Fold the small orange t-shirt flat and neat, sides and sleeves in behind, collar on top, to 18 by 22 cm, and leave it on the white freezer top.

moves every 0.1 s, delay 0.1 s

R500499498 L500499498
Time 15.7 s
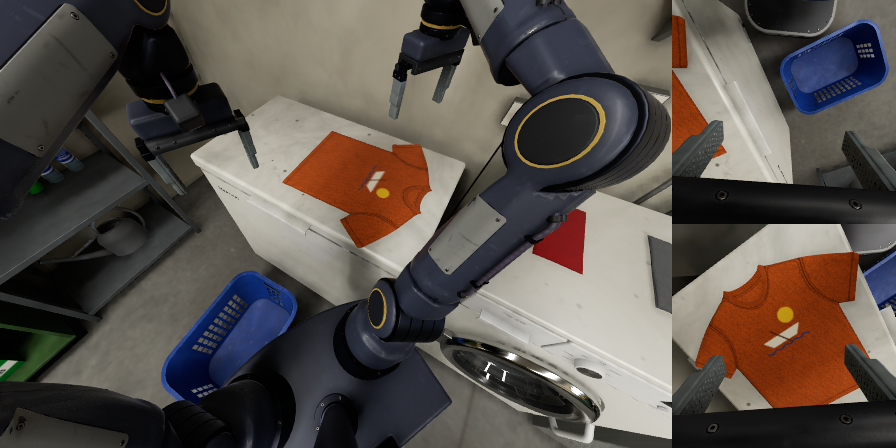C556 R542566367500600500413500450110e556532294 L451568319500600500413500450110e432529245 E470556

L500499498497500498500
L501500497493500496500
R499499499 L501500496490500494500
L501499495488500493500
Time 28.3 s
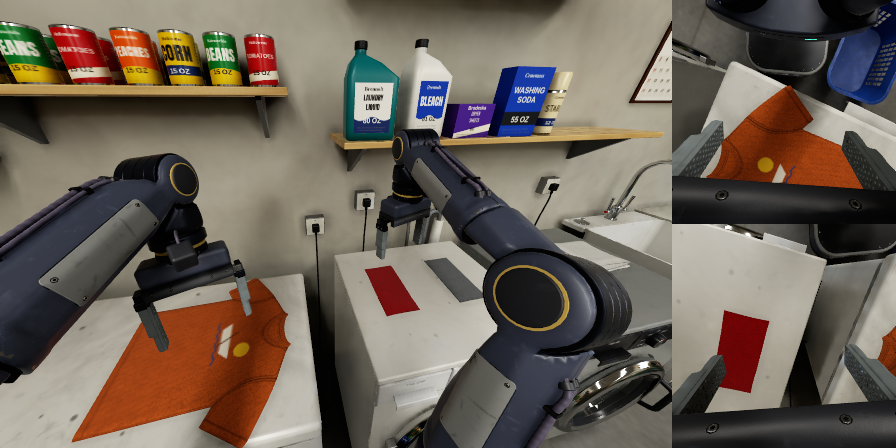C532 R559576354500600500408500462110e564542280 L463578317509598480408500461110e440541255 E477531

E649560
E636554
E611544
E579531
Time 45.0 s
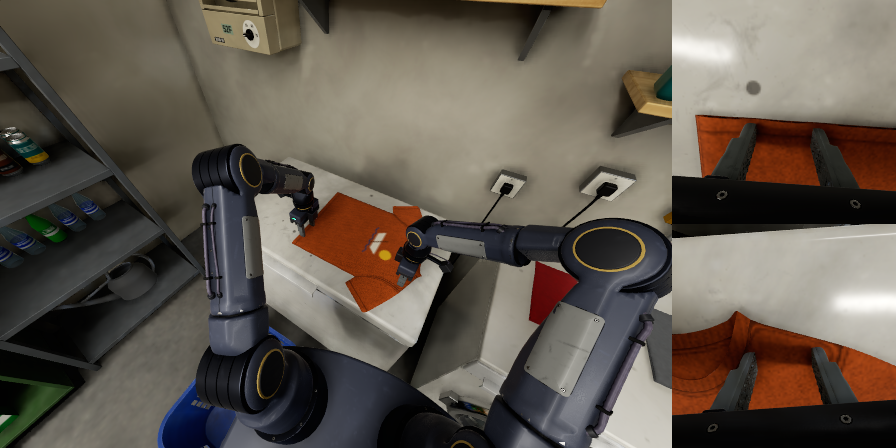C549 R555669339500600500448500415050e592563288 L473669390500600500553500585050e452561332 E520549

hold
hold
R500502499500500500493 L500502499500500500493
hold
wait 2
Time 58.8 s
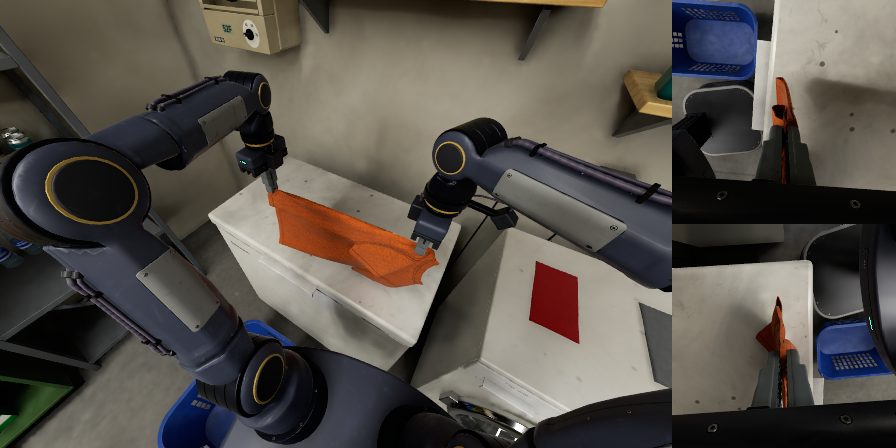C549 R543596315500600500447500415005e585536248 L457596362500600500552500585003e436534286 E520549

R492485485 L491485483
R492485485 L491486483
R493486485 L492487485
R493488486 L493488485
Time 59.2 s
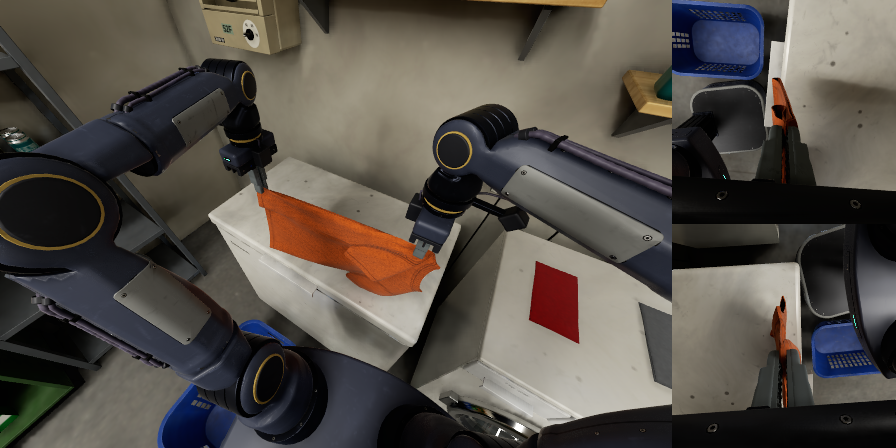C549 R539590309500600500447500415005e584535244 L454590355500600500552500585003e434534279 E520549

R494489487 L494489486
R495489488 L494490487
R495490489 L494490488
R495492490 L494491489
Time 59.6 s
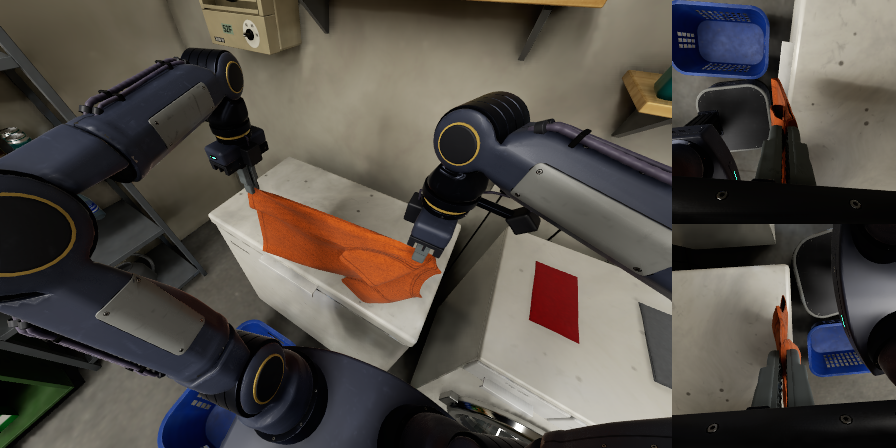C549 R537585304500600500447500415005e583534241 L451585350500600500552500585003e432534274 E520549

R496493491 L495492490
R496493491 L496493491
hold
R500498497
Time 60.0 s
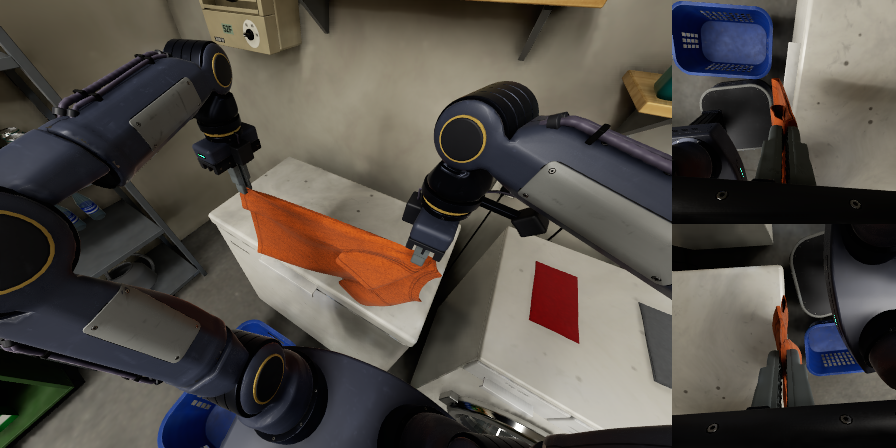C549 R535583301500600500447500415005e583534240 L449583347500600500552500585003e431534271 E520549

L500499499
hold
hold
hold
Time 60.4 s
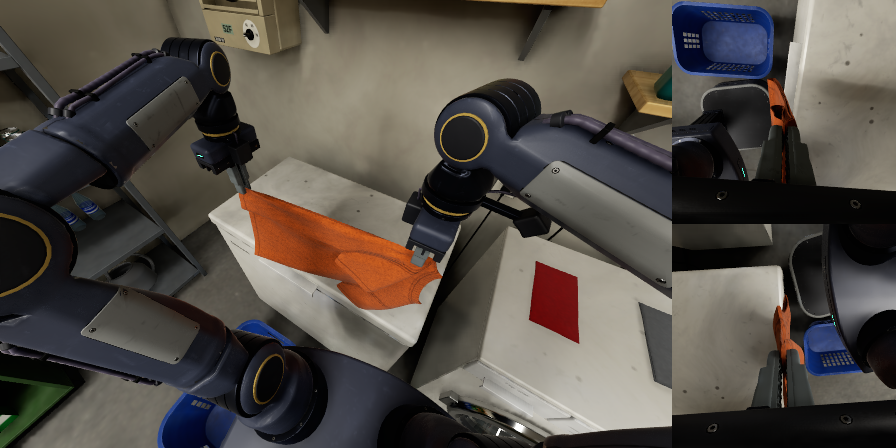C549 R535582301500600500447500415005e583534240 L449583347500600500552500585003e431534271 E520549

hold
L499499498
hold
hold
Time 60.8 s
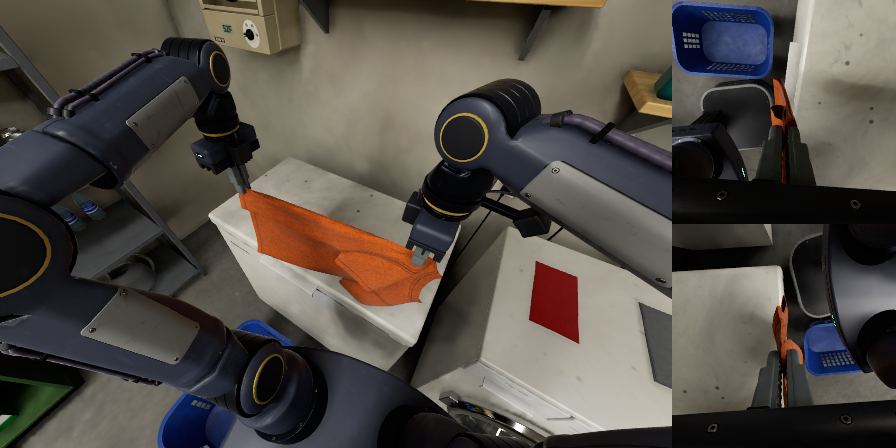C549 R535582301500600500447500415005e583534240 L449583346500600500552500585003e431534271 E520549

L500500499
hold
hold
hold
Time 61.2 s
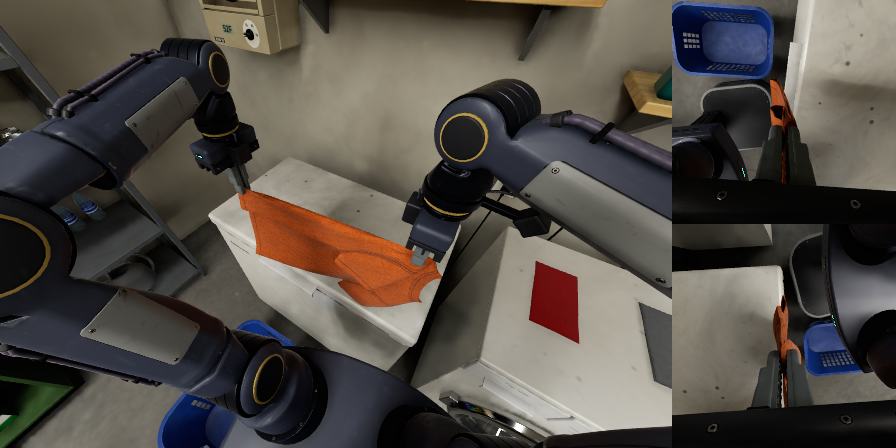C549 R535582301500600500447500415005e583534240 L449583347500600500552500585003e431534271 E520549

hold
hold
hold
hold
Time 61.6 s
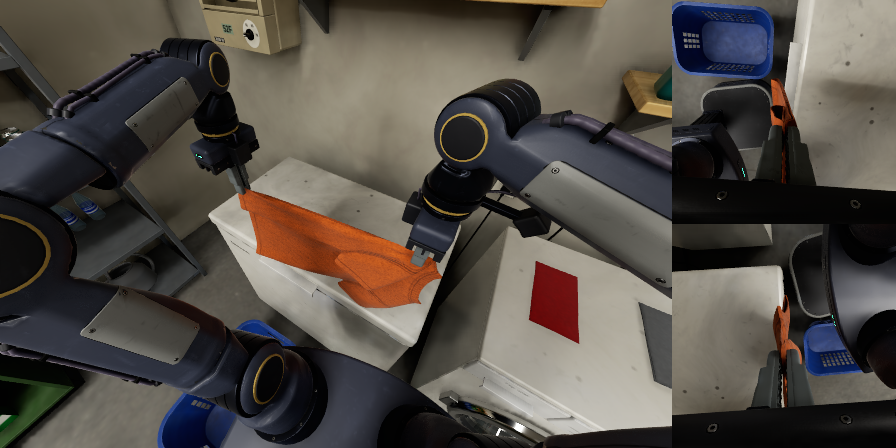C549 R535582301500600500447500415005e583534240 L449583347500600500552500585003e431534271 E520549

hold
hold
R501502501 L502501501501501500500
R503505503500500501500 L503504503
R504507505 L504506505
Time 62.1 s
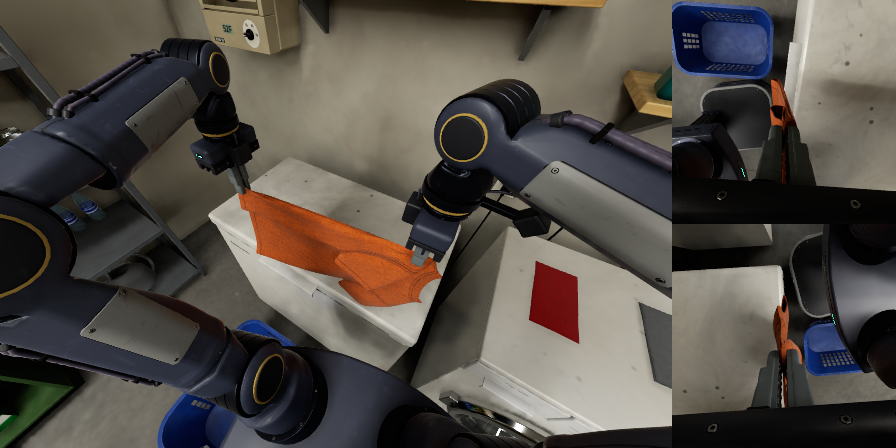C549 R535583302500600500447500415005e583534240 L449583347500600500553500585003e432534271 E520549

R505507505 L504507506
R505508506 L505508506
R505509507 L505509506
R505509507 L505509507
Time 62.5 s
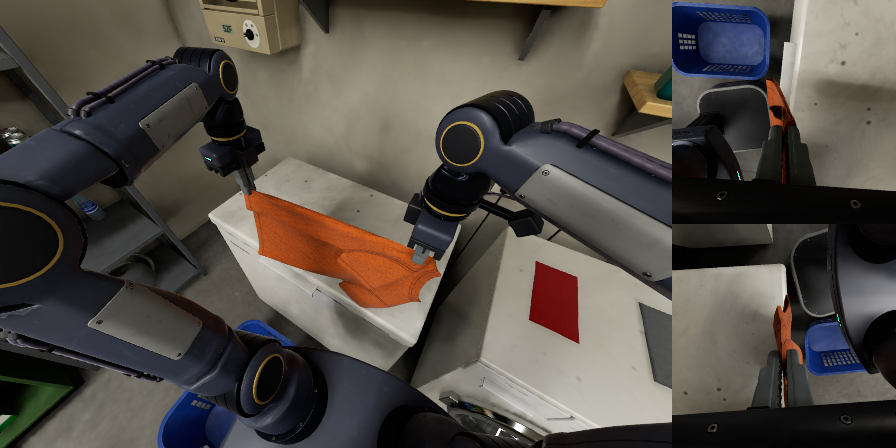C549 R537587304499600500447500415005e584534242 L451587350500600500553500585003e432534274 E520549

R506510508 L505510508
R507511508 L506511509
R507511509 L507511509
R507512509 L507512509
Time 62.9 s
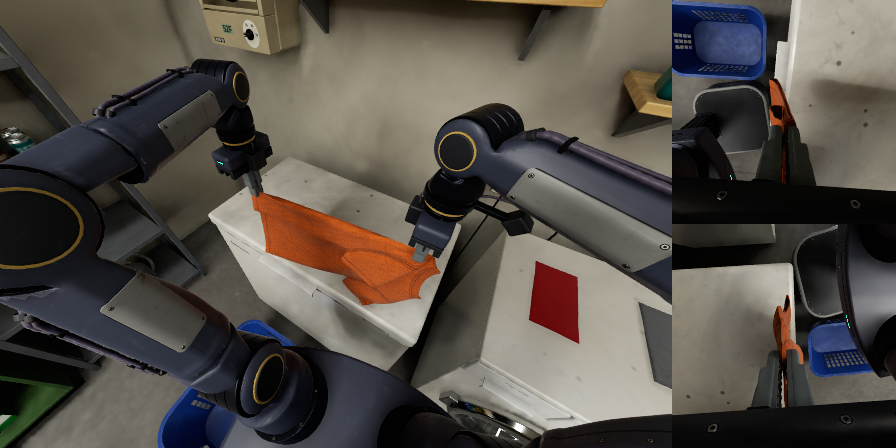C549 R540592308499600500447500415005e585535244 L453592354500600500553500585003e434534279 E520549

R507513510 L507512510
R507513510 L507513511
R508513511 L507513511
R508514512 L508514511
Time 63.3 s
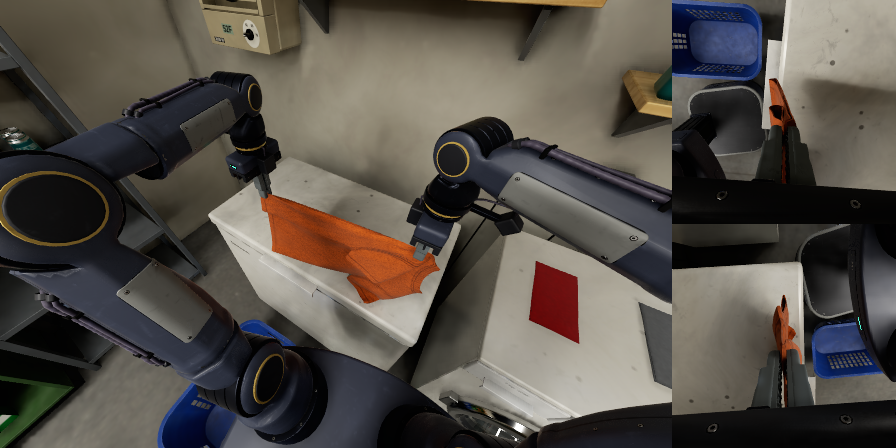C549 R543597313499600500447500415005e586536248 L457597359500600500553500585003e436534284 E520549

R509516512 L508515512
R509515512 L508515513
R509516512 L509515513
R509516513 L509516513
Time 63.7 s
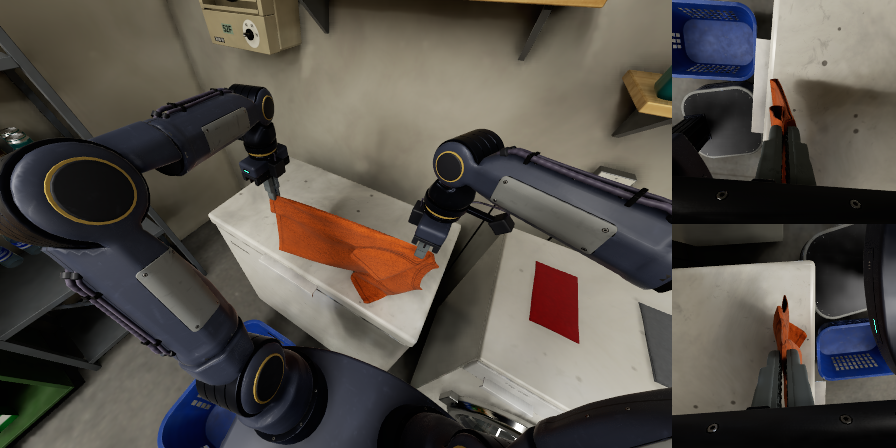C549 R546604319499600500447500415005e587538253 L460604365500600500553500585003e438535291 E520549

R509517514 L509517514
R510517514e506508516 L509517514
R510518514 L510518514
R510518514 L510517514
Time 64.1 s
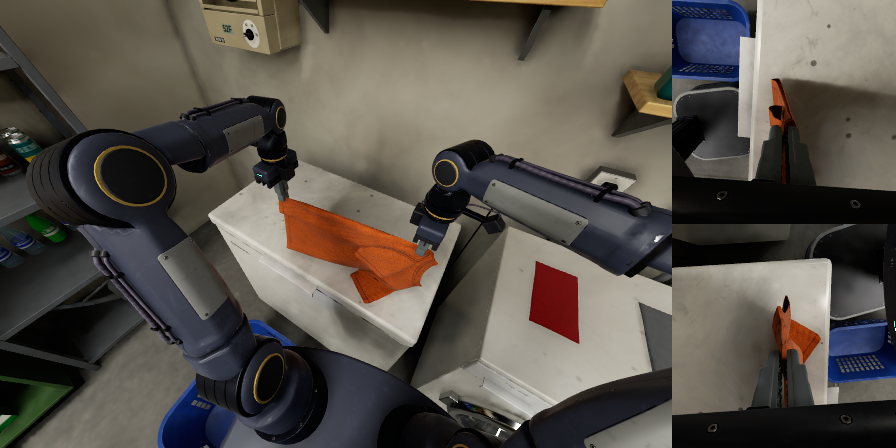C549 R550612325499600500447500415005e589541259 L464612371500600500553500585003e441538299 E520549

R510517514 L510517515
R510518515 L509518515
R510518515 L510518515
R510518515 L510518515
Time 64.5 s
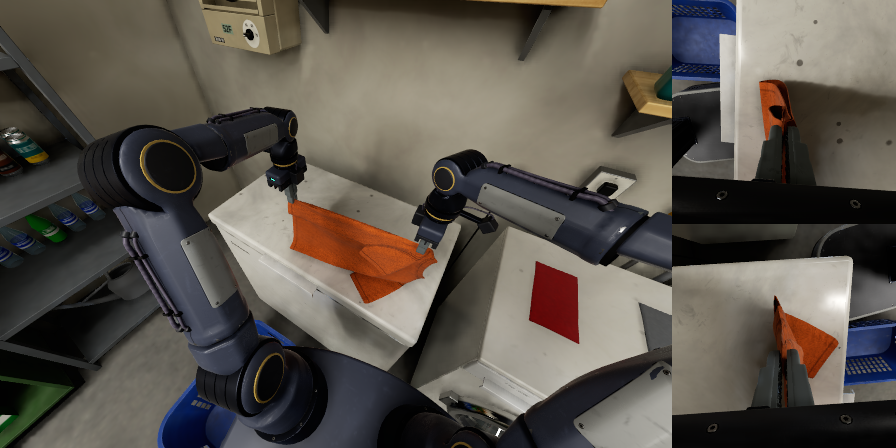C549 R554620332499600500447499415005e590545265 L468620378500600500553500585003e444541307 E520549

R511518514 L510518515
R511519515 L510519515
R510518515 L510518515
R510518515 L510518515
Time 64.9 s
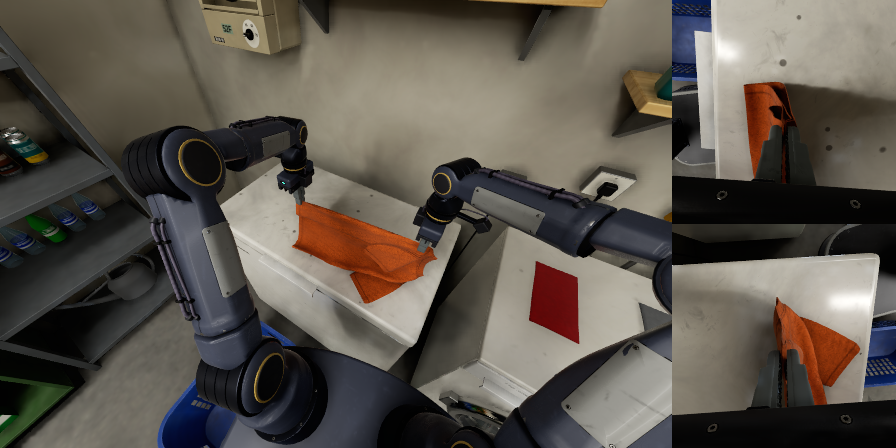C549 R559628339499600500448499415005e592549271 L473628385500600500553500585003e448546315 E520549

R510518515 L510518515501500499500
R510518515 L510518515
R511518515 L510517515502500499500
R511517515 L510517516
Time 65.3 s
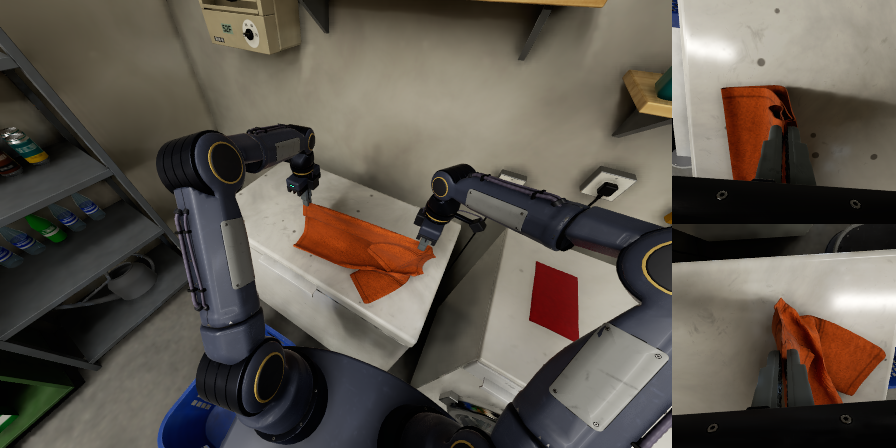C549 R563636346499600500447499415005e593555278 L477637392501600501553499585003e452551322 E520549

R510517514 L510516515502500499500
R509517514 L510516515502500499500
R509517514 L509516515503500499500
R509516514 L509516514
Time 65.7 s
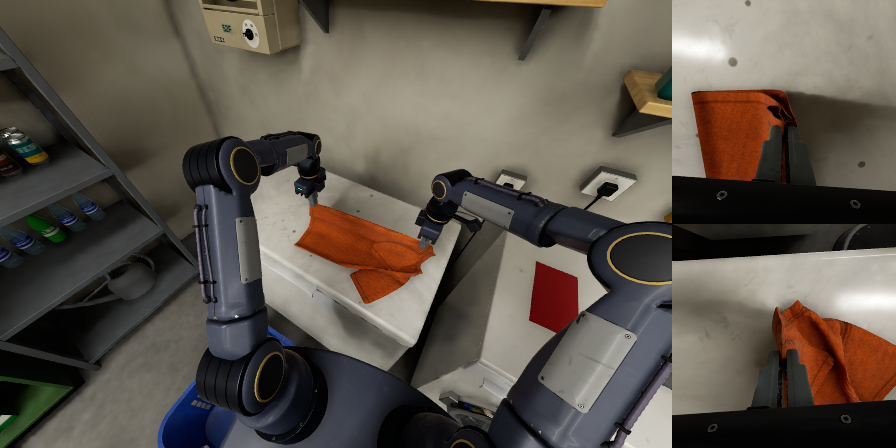C549 R567644353499600500447499415005e593560284 L481644399502600503553496585003e455557329 E520549

R509515513 L509515513502500499500
R509515513 L509515513502500499500
R509515513 L509515513502500499500
R509515512 L508515513502500499500
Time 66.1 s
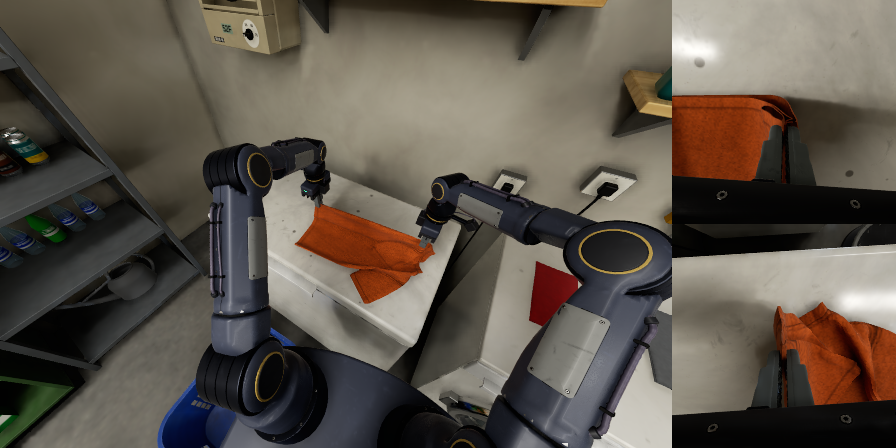C549 R571651359499600500447499415005e593566289 L485651405503600506553493585003e458563334 E520549

R508515511e503518511 L508514512
R507513510 L508513511502500499500
R508512510 L508512511
R508512510 L507511511
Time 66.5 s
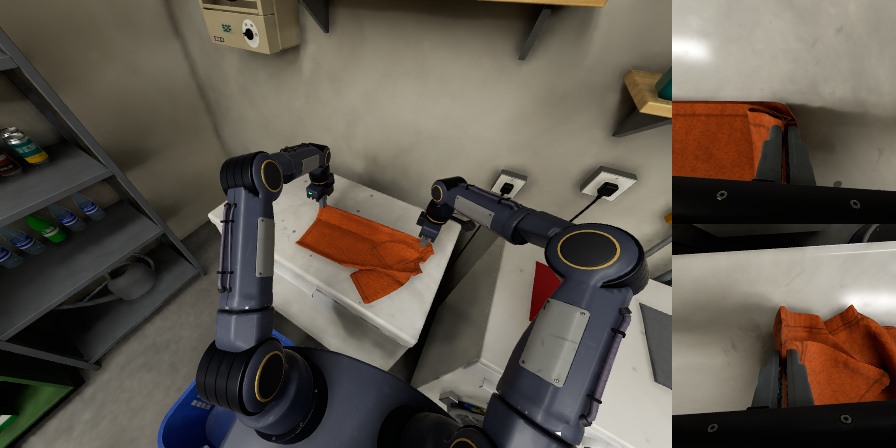C549 R574657364499600500447499415005e594573293 L489657410505600508553491584003e460570338 E520549

R507511510 L507511510502500499500
R507510510 L506510510
R506508510 L506508510502500499500
R506507509 L506507510
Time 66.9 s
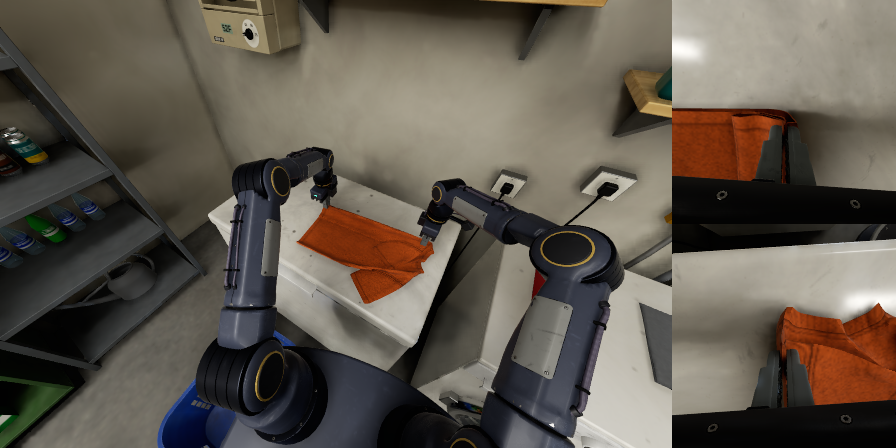C549 R577662369499600500447499415005e593578297 L492662415506599510553489584003e463576341 E520549

R506506509 L506506509
R506505509 L506504508502501499500
R506504508 L506504508
R505503507 L505503507
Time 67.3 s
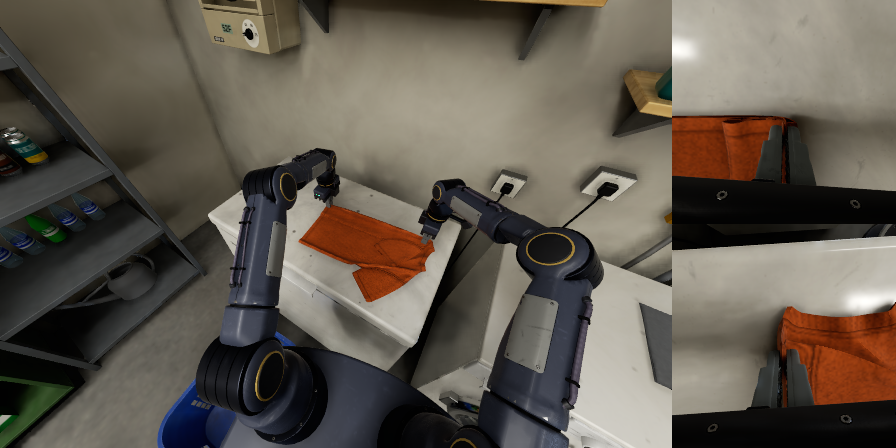C549 R580665373499600500448499415005e592583299 L494665419507599512553486584003e465581343 E520549

R504503506 L504503506
L503501503501500500500
R501500500
L500498499
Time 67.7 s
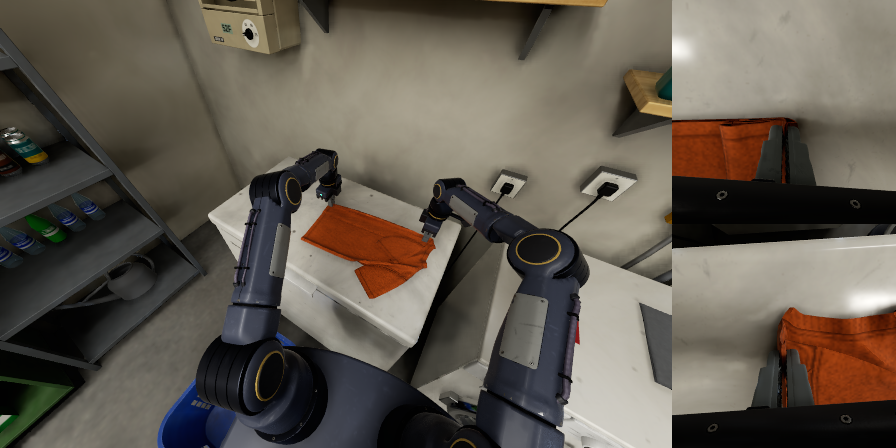C549 R581666375499600500448500415005e591585300 L496666422507599512553486584003e467583344 E520549

hold
hold
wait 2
R499499499
hold
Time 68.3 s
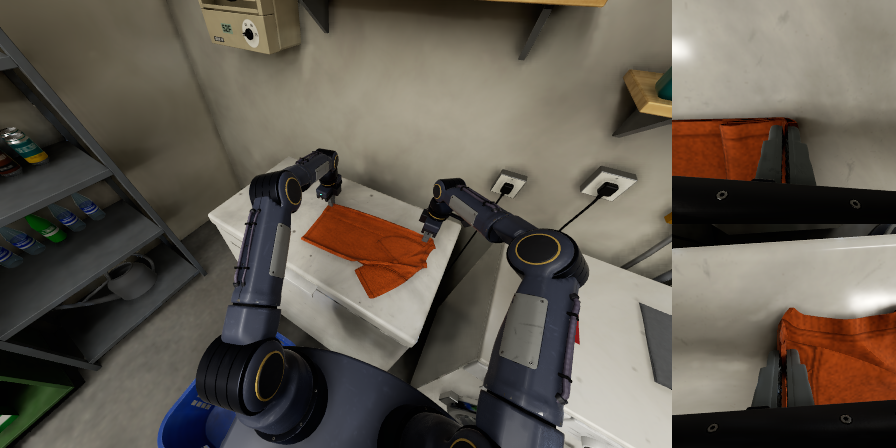C549 R581666375499600500448500415005e591585301 L496666422507599512553486584003e467583344 E520549

hold
hold
R501499500 L501499501501500499500
R502499502501500499500 L502499502502500499500
R503499503502500498500 L502499503503500498500
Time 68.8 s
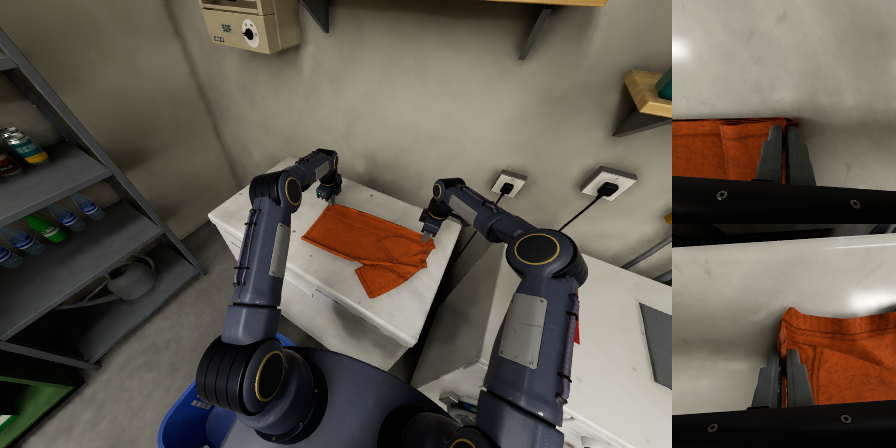C549 R581666376500600500448500415005e591585301 L496666423508599513553484584003e466583344 E520549

R504499504 L503498504503500498500
R504499504502500499500 L503498505503500498500
R504499505503500499500 L504498505504500498500
R505498505503501498500 L504498505504500497500
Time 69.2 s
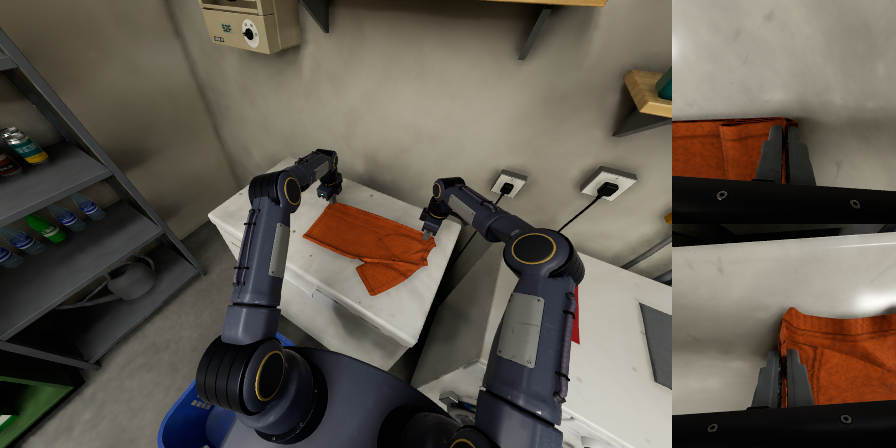C549 R583666378502600504448504415005e591585301 L498666425511598518552479583003e466583344 E520549

R505498505503501498500 L504498505505500497500
R505499506503500498500 L504498506505499497500
R505499506503500498500 L504498506504499498500
R504499506502500498500 L504498506504500498500
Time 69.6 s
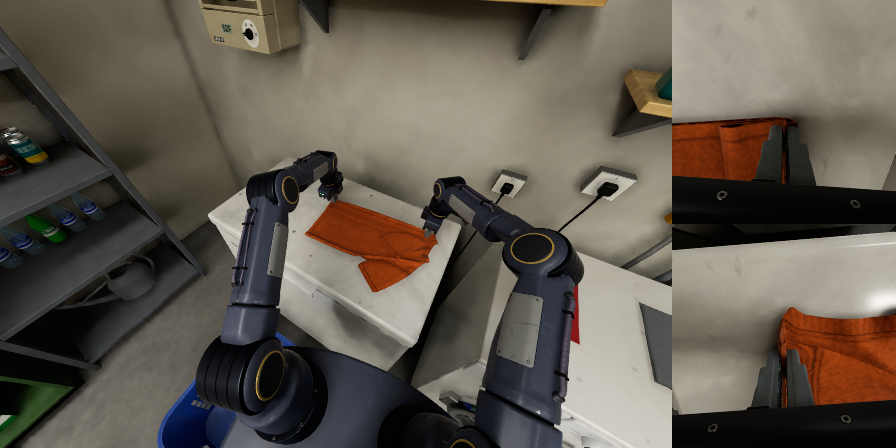C549 R585666381505600508447509416005e590586302 L500666428515596524550472582003e465583344 E520549

R504499505502500498500 L503498505504500497500
R504499504502500499500 L503497505504500497500
R504499504502500499500 L503498504504500498500
R504499503502500499500 L503499503503500499500
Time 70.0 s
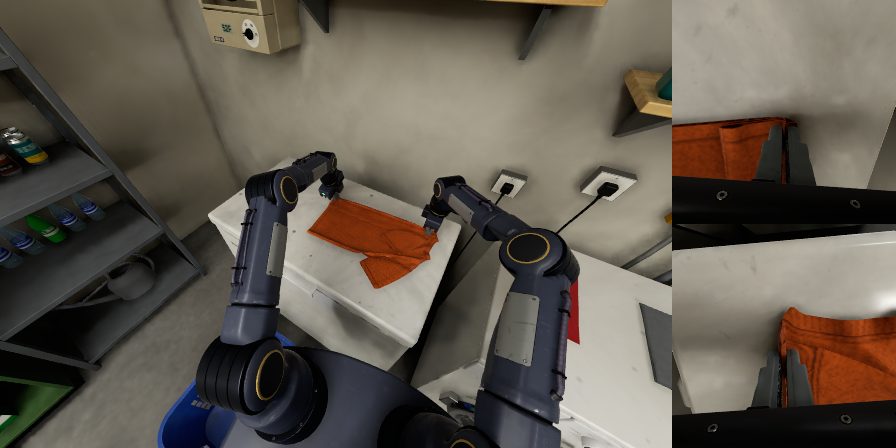C549 R587666384507599510447512416005e589587302 L501665430518594529549466580003e464583344 E520549

R502499502502500499500 L502498503502500499500
R501499501
hold
hold
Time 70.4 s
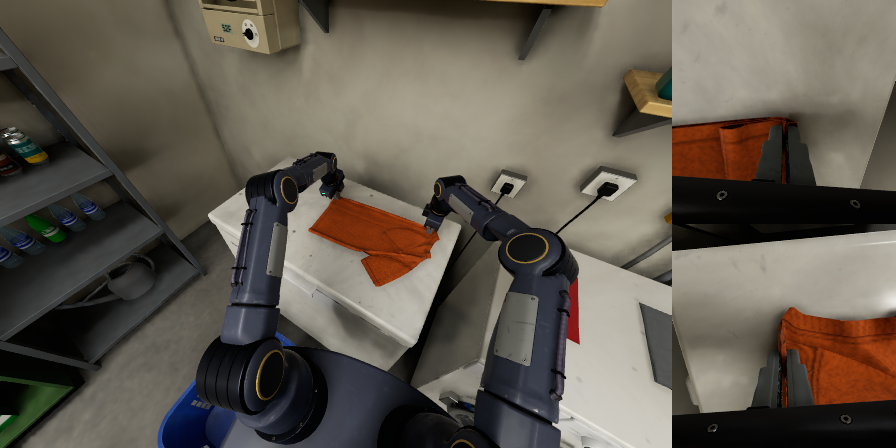C549 R587666385507599512447514416005e589587302 L502665431519593530549464580003e464583344 E520549

hold
R499496496 L498495496
R497492493 L496492493500500501500
R496488491499500500500 L495489491499500501500
R495487491 L495488491498500501500
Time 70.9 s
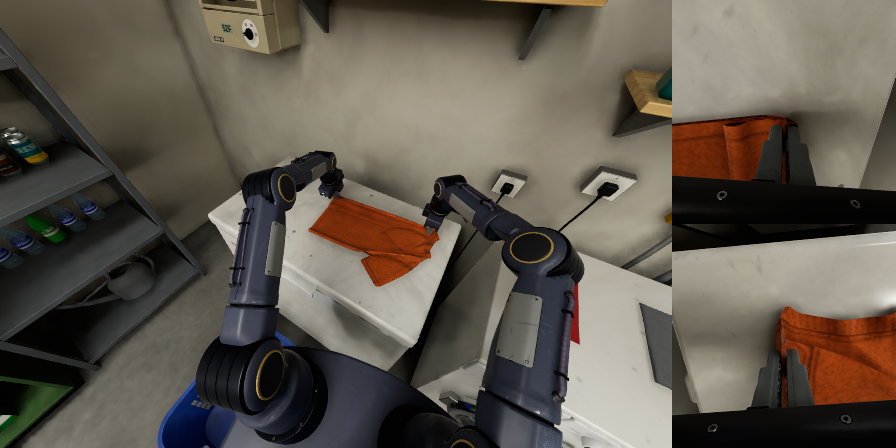C549 R586663383507599511447513416005e590584301 L500662429518594529549465580003e463580343 E520549

R495487490499500501500 L495487491498500501500
R494486489 L494486489498500502500
R494485489499500501500 L493484488497500502500
R493483489 L493484488497500502500
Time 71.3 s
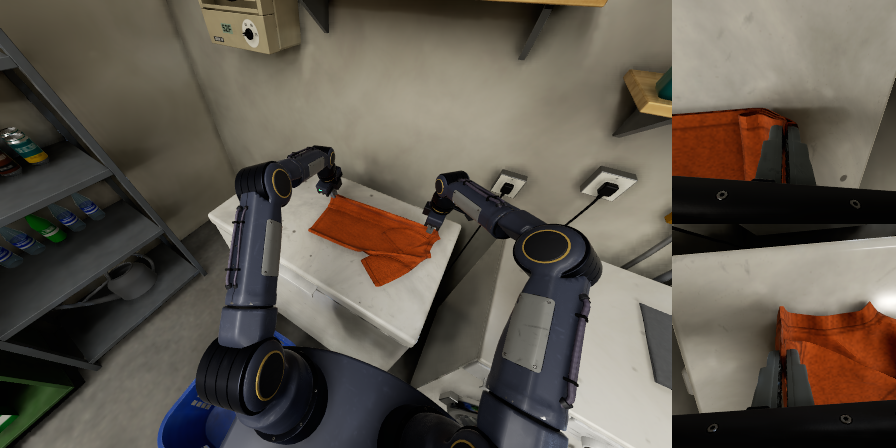C549 R584658379506599510447512416005e591578298 L498657425516595526550470581003e462575341 E520549

R493482487499500500500 L493484487497500502500
R492482486499500500500 L492482486497500502500
R492481486498500501500 L492481485497500502500
R492480485 L491480485497500502500
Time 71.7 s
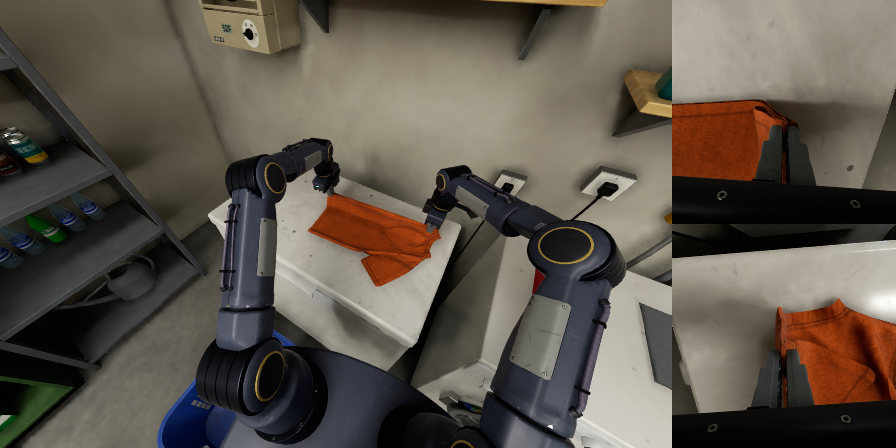C549 R581650374506600508447510416005e591572294 L495650420513597522551474582003e460569337 E520549

R492480484499500501500e504489490 L491480484496500502500
R491478483499500501500 L490479483496500502500
R491478483498500501500 L490479483496500503500e500487491
R490477483 L489477482497500503500e500484489
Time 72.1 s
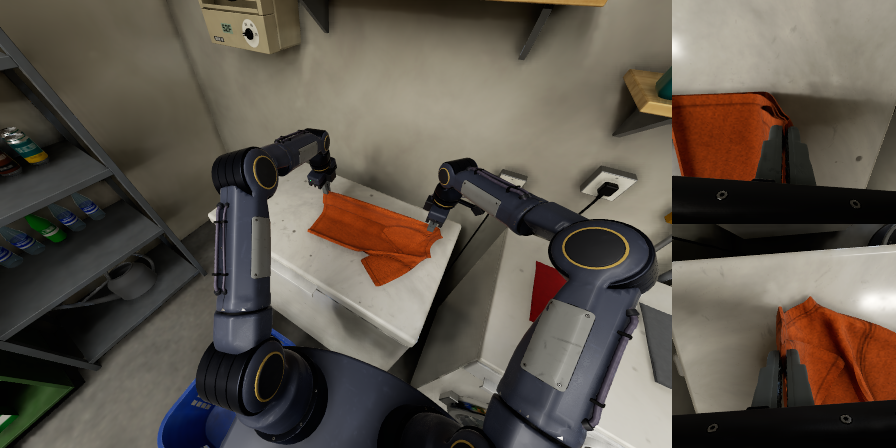C549 R577641367504600506447508415005e592565289 L490641414510598516551481584003e458562333 E520549

R490478482498500501500 L490477481497500502500
R489477481 L489476481496500502500
R488476480499500501500 L488476480496500502500
R488476480499500501500 L488477480496500502500
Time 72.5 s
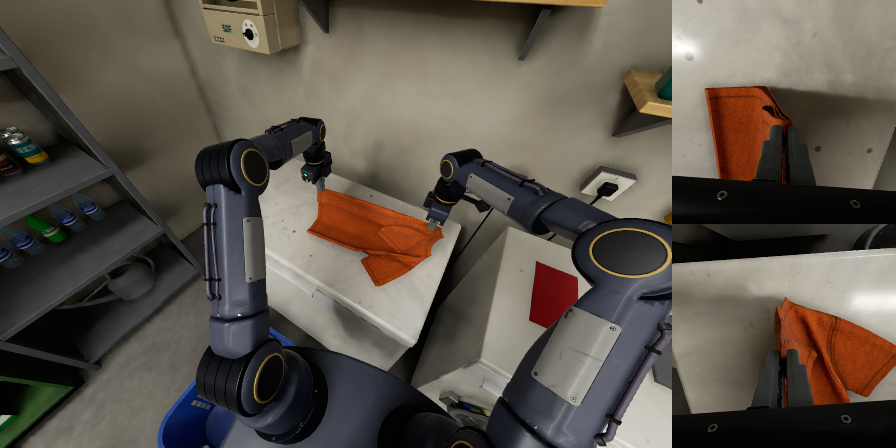C549 R572632360503600505447506415005e592558283 L486631406507599511552487584003e456555327 E520549

R488476479498500501500 L488476479496500503500
R488476478 L488476479497500503500
R488476478 L487476478497500502500
R487476477499500501500 L486476477497500502500
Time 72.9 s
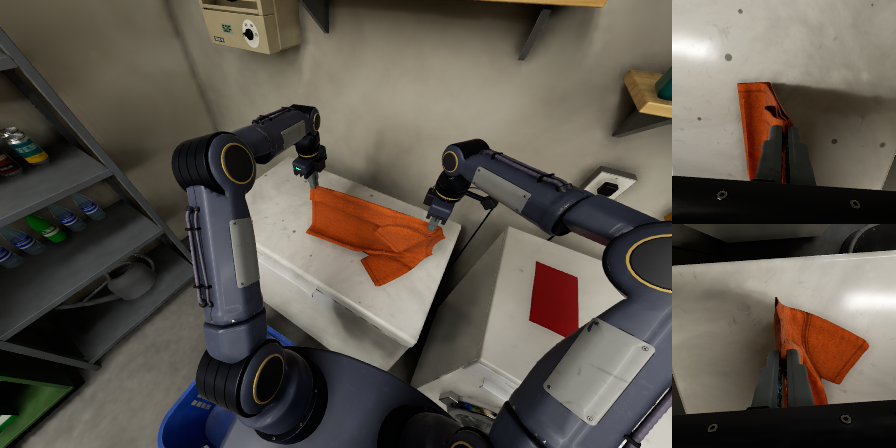C549 R567622351502600503447504415005e590552276 L481622397504600507552492585003e452549320 E520549

R486476477498500501500 L486476477497500502500
R487477477 L487477477497500502500
R486477477 L486477476
R486477476499500501500 L486477476498500501500
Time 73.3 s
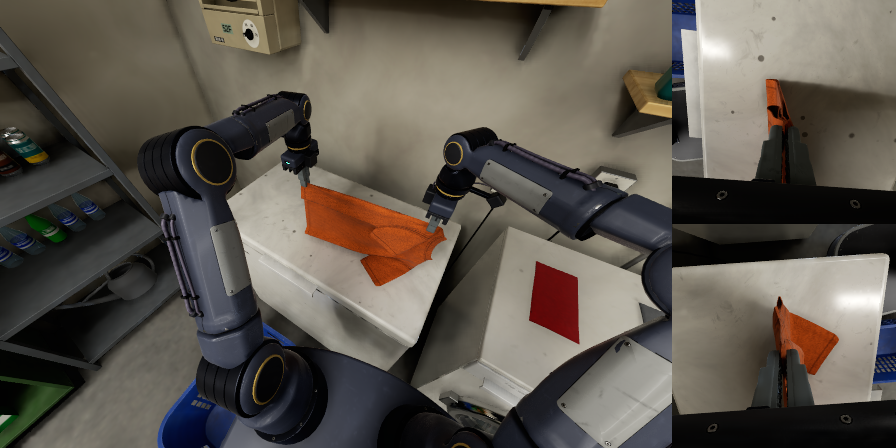C549 R561612342501600502447502415005e589546268 L475612388502600503552496585003e448543312 E520549

R486477475 L486477476498500501500
R486479475 L486478477498500501500
R486479476499500500500 L486479476
R486480476 L486480476499500501500
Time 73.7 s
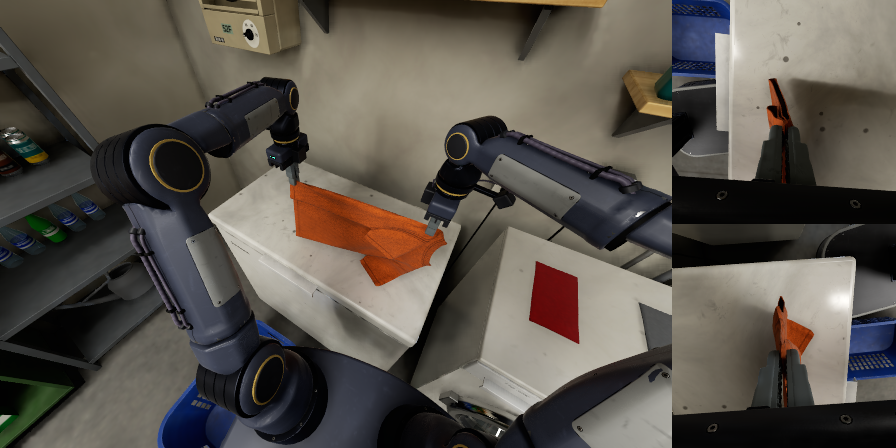C549 R555603332500600501447501415005e587541261 L469603378501600501552498585003e444539303 E520549

R486480476499500500500 L486480476
R486481475 L486481476499500501500
R486482475499500501500 L486482476
R486484475 L486483476
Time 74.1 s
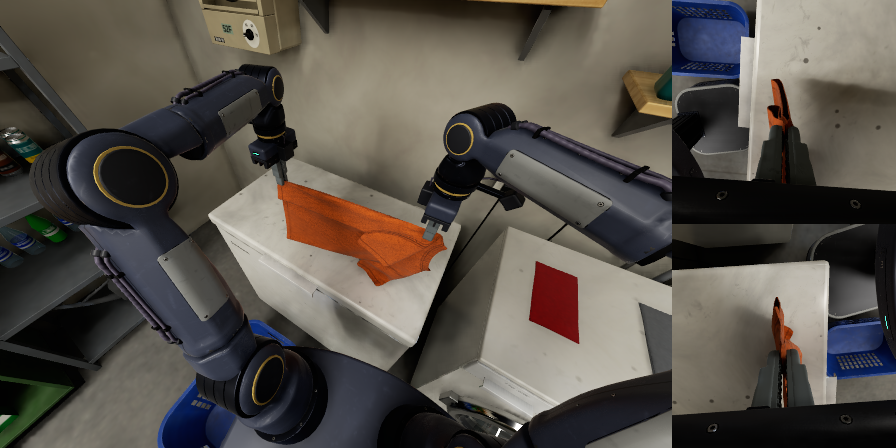C549 R549595322500600500447500415005e586538253 L463595369500600501552499585003e440536293 E520549

R486485476 L486485476
R486486476499500500500 L486486477
R486488477 L487488478
R487489477498500501500 L487489477500500500500
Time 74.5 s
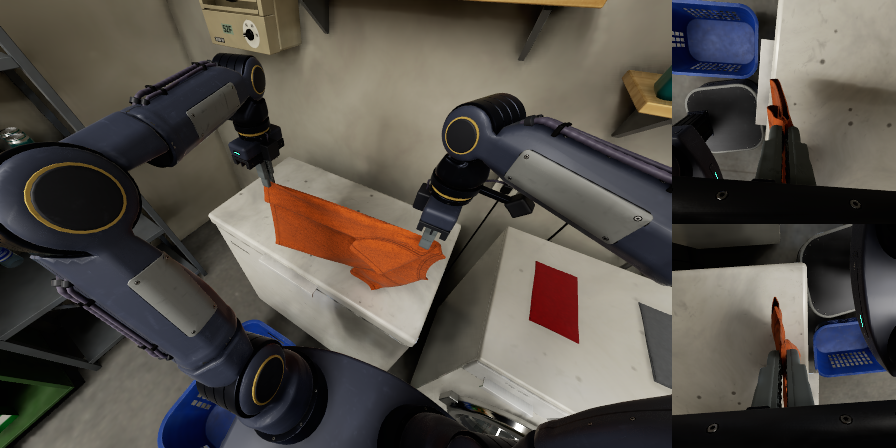C549 R542589313500600499447499415005e584536247 L457589359500600501552499585003e436534284 E520549

R487491477 L487491478
R488492478499500501500 L488492479
R488493478499500501500 L488493479
R488495479498500501500 L488494480
